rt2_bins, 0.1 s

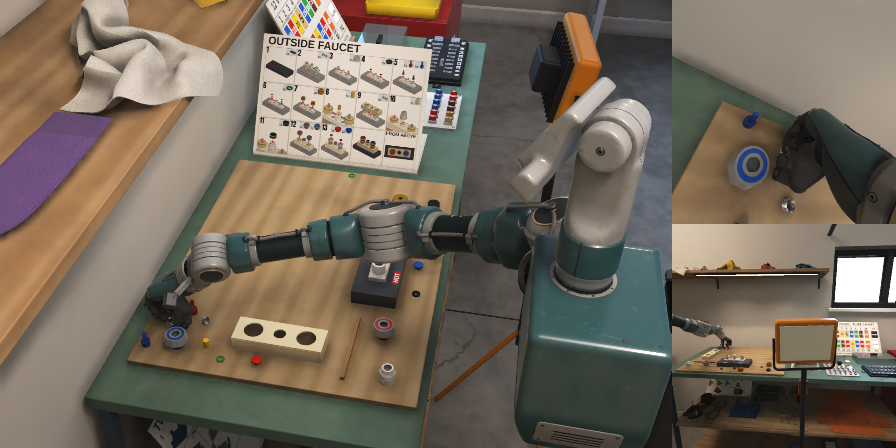R 752 -261 11, 0 -2 -100, 97 -24 0, 6, tips 17 31 107, 18 60 108, 6 44 75, -10 40 66, -22 39 60. Base. Camera 174 823 1152, 18 -78 -60, -97 -22 0

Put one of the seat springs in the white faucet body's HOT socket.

0 128 128 128 128 128 128 252 128 129 128 128 127 128 128 128 128 128 128 128 128 128 128 128 128 128
